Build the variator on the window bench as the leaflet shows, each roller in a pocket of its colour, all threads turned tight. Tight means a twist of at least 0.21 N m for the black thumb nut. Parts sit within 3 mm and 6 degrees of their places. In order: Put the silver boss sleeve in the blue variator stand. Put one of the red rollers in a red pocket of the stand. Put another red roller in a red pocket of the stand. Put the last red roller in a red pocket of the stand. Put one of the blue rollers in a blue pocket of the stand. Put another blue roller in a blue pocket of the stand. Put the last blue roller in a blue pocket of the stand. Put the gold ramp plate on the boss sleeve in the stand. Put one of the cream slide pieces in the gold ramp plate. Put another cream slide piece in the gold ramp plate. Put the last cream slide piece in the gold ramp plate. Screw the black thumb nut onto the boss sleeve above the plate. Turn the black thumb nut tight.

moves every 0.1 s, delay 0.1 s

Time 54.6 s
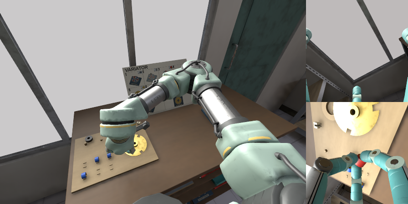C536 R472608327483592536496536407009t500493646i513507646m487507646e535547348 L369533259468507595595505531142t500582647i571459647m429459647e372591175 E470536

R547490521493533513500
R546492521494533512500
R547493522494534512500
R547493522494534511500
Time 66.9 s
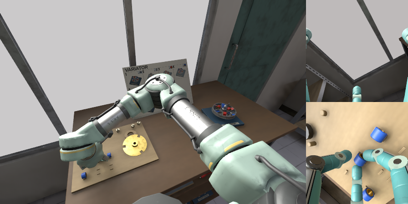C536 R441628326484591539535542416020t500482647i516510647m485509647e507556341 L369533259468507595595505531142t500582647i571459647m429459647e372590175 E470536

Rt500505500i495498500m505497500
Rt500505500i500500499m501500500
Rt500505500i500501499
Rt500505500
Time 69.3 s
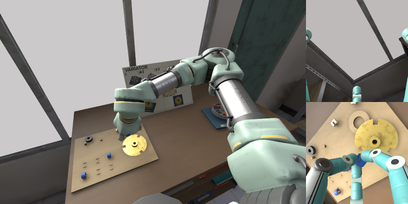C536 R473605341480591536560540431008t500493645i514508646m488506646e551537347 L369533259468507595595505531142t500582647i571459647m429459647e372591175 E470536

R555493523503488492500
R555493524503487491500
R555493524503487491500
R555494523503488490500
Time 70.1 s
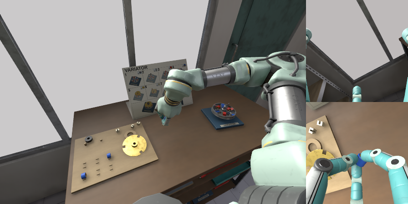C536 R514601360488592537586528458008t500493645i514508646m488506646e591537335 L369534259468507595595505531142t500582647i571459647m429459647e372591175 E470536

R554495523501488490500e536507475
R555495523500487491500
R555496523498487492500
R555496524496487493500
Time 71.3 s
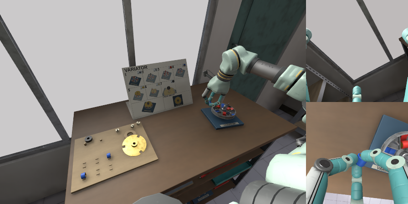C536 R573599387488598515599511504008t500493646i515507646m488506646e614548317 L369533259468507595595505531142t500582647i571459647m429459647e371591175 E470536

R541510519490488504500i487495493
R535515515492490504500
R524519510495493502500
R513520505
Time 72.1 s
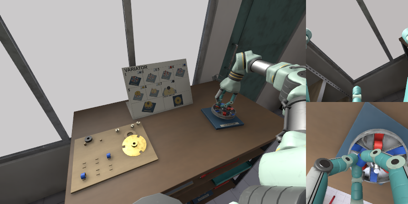C536 R591609395482598496596519521008t500493646i514507646m488506647e604546327 L369533259468507595595505531142t500582647i571459647m429459647e371591175 E470536

hold
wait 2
R499498498
R498498497
hold
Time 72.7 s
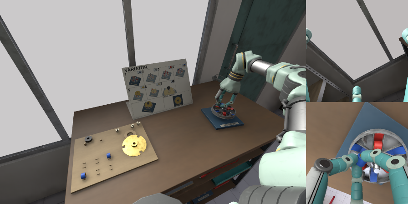C536 R591609395482598496596519521008t500493646i514507646m488506647e604546327 L369533259468507595595505531142t500582647i571459647m429459647e371591175 E470536

R499498498
R500498499500500501500
hold
Rt500505498i487496494
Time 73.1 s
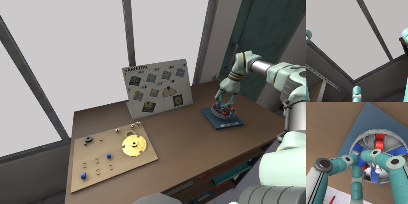C536 R591609395482598496596519521008t500493646i514507646m488506647e604546327 L369533259468507595595505531142t500582647i571459647m429459647e371591175 E470536

R500502498
R501508498501500500500
R501514498
R501516499
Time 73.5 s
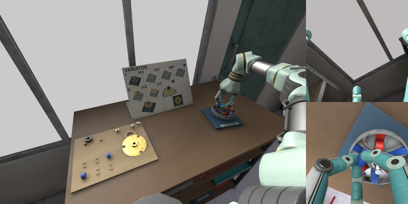C536 R591610395481598496596520521008t500493646i514508646m488506647e605547327 L369533259468507595595505531142t500582647i571459647m429459647e371591175 E470536

R501515499501500500500
R501512499
R500508498
hold
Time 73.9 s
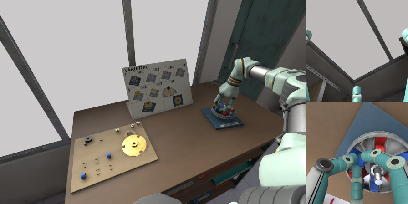C536 R591616395481598497596519521008t500493646i514508646m488506647e605549326 L369533259468507595595505531142t500582647i571459647m429459647e371591175 E470536

hold
hold
hold
Ri488495494m512496494
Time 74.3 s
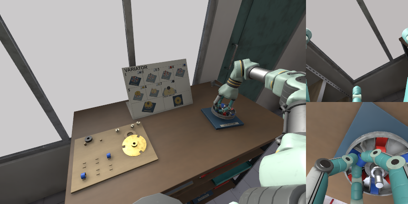C536 R591617395481598497596519521008t500493646i514508646m488506647e605550326 L369533259468507595595505531142t500582647i571459647m429459647e371591175 E470536

R500498499t500502499i494498498m506498498
Rt500499500i500501500m499500500
R500497499t500498500i501501500m499501500
R500495499t500497500i502501500m498502500
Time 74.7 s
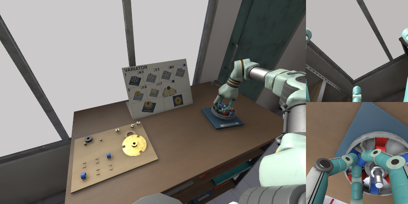C536 R591617395481598497596519521010t500492646i515508647m488506647e605550326 L369533259468507595595505531142t500582647i571459647m429459647e371591175 E470536

R500488499t500496500i503502500m497502500
R499479498t500488500i508505499m493505499
R496470496501501499500t500488501i507504500m494504500
R491465494502502499500t500491500i503502500m496502500
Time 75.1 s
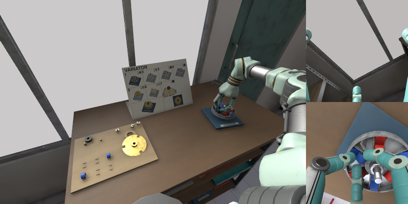C536 R591614395481598497596519521019t500487646i519510646m484509647e605549326 L369533259468507595595505531142t500582647i571459647m429459647e371591175 E470536

R479469489505506497500i498499500m499501500
R468476483509510496500
R458485478511513495500
R454490477513514495500
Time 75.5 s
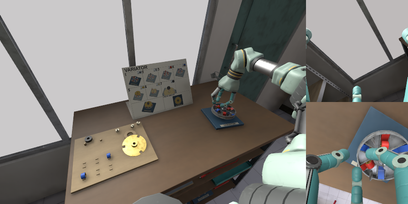C536 R585604392484599504598515516030t500478646i521512646m481511646e611547321 L369533259468507595595505531142t500582647i571459647m429459647e371591175 E470536

R451495476513515496500
R449497475513516497500
R449499474511516499500
R449499475510515500500
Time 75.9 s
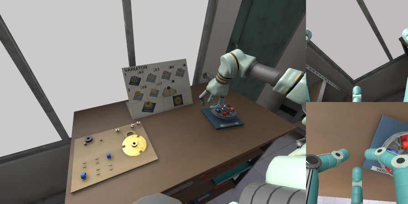C536 R570601385491598520600508502029t500478646i520511646m481511646e615550316 L369533259468507595595505531142t500582647i571459647m429459647e371591175 E470536

R450501475509514502500
R450501475507514504500
R450501476505514506500
R451501476503514507500
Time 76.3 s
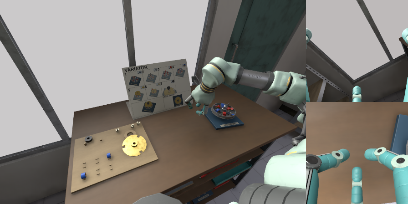C536 R552602377497594534598509484029t500478646i520511646m481511646e612548319 L369533259468507595595505531142t500582647i571459647m429459647e371591175 E470536

R451502476502513508500e473486523
R451502476501513509500
R451502476500513510500
R451502477498513511500
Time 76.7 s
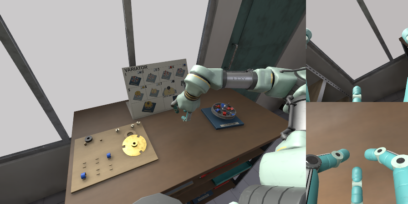C536 R532603368495592539592519467029t500478646i520511646m481511646e603544327 L369533259468507595595505531142t500582647i571459647m429459647e371591175 E470536

R452503477497513511500
R452504477497513511500
R452504476497512510500
R451504476497512510500e455497522
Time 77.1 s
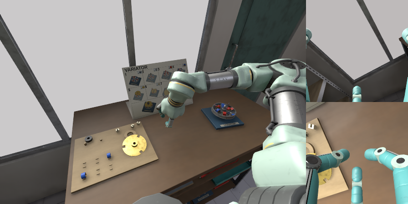C536 R516604360490592538584528454029t500478646i520511646m481511646e590542336 L369533259468507595595505531142t500582647i571459647m429459647e372591175 E470536

R451504477497512509500
R451504477497513509500
R452505477497513508500
R452505477498513507500
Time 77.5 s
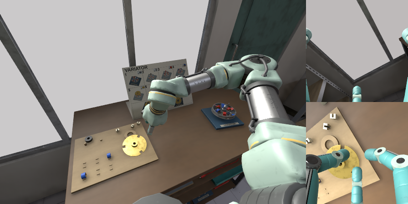C536 R496606351484592536571536439029t500478646i520511646m481511646e573541344 L369533259468507595595505531142t500582647i571459647m429459647e372591175 E470536

R452506477498513507500
R452506477498513506500
R453507477498513505500
R455508478499513504500
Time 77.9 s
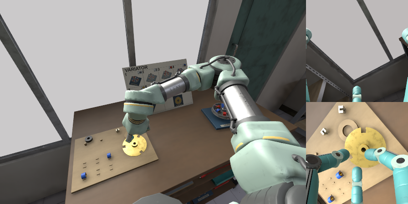C536 R478608343483592537556539427029t500478646i520511646m481511646e552544348 L369533259468507595595505531142t500582647i571459647m429459647e372591175 E470536

R457510479499512504500
R460512481499511504500
R464515483499510504500
R470518486500509503500
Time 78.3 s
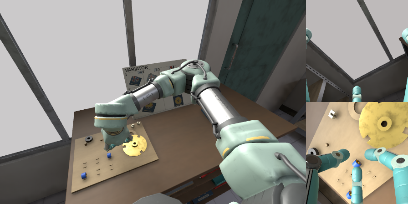C536 R462612335484591538543541419029t500478646i520511646m481511646e531547348 L369533259468507595595505531142t500582647i571459647m429459647e372591175 E470536

R479520490500506503500
R488520493
R496514497500501501500
hold
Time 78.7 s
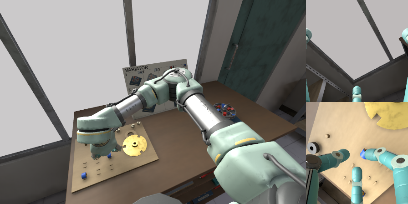C536 R453619331485591539534541416029t500478646i520511646m481511646e520553346 L369533259468507595595505531142t500582647i571459647m429459647e372591175 E470536

hold
hold
hold
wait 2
R503499500
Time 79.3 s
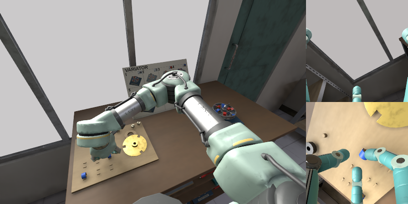C536 R453621331485591539534541416029t500478646i520511646m481511646e520555345 L369533259468507595595505531142t500582647i571459647m429459647e372591175 E470536

hold
hold
hold
R501506500
R501513500500499500500
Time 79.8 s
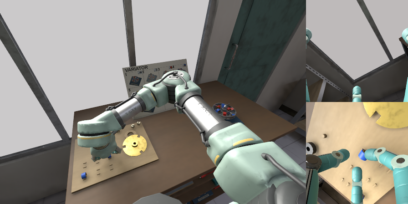C536 R453621331485591539534542416029t500478646i520511646m481511646e520555346 L369533259468507595595505531142t500582647i571459647m429459647e372591175 E470536

R501518500
R501516500500499501500
R501510500500499501500
hold
